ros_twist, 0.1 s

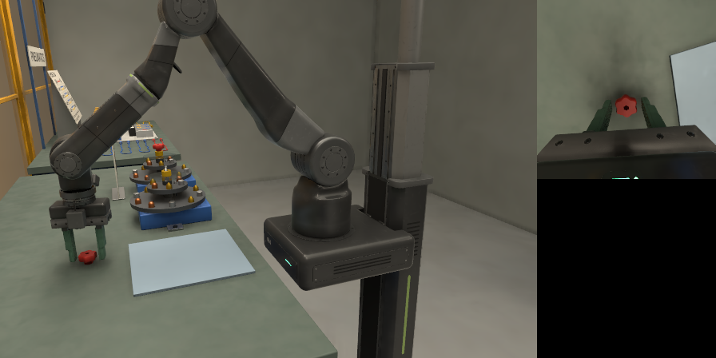R 599 -61 21, 0 0 -100, -98 20 0, 50. Base. Camera 503 847 417, -33 -90 -27, -94 34 -2

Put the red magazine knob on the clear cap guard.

twist: {linear: {x: 0.000, y: 0.000, z: 0.000}, angular: {x: 0.00, y: 0.00, z: 0.00}}
gripper: {position: 0.027}
cmd_vel: {linear: {x: 0.000, y: 0.000}, angular: {z: 0.00}}
